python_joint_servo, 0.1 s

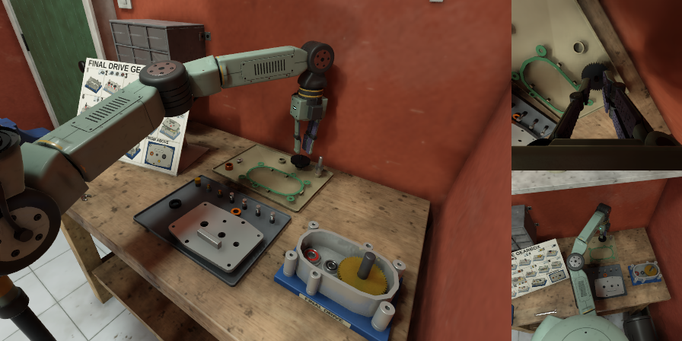R joints -43 105 91 55 77 98 -94, 859 168 83, 0 0 -100, 99 -15 0, 20. Torso joints 615. Base. Camera 410 -372 432, 40 74 -54, 89 -46 4
arm.servo_j([-0.751, 1.827, 1.588, 0.955, 1.346, 1.704, -1.636])
arm.gripper.move(0.020)
torso.move(0.615)
base.move(0.000, 0.000, 0.000)

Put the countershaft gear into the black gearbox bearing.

arm.servo_j([-0.764, 1.819, 1.590, 0.981, 1.348, 1.692, -1.646])
